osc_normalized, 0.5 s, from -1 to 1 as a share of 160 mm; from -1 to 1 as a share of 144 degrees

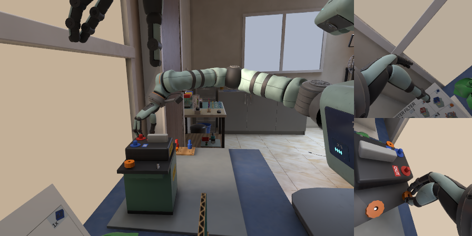R 642 -179 197, 0 0 -100, 80 60 0, 14, tips 12 26 105, 20 53 105, 5 53 105. L 538 240 445, 34 0 -94, -94 0 -34, 81, tips 13 10 103, 18 -89 104, 3 -90 105. Base. Camera 426 501 413, 15 -96 -22, -99 -15 -4

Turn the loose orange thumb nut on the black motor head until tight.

[0.003, 0.010, -0.021, -0.001, 0.005, -0.392, 0.63, 0.000, 0.000, 0.000, 0.000, 0.000, 0.000, 0.000, 0.000, 0.000, -0.003, 0.002, 0.001, 0.000, 0.000, 0.000, -1.00, 0.000, 0.000, 0.000, 0.000, 0.000, 0.000, 0.000, 0.000, 0.000, 0.000, 0.000, 0.000]
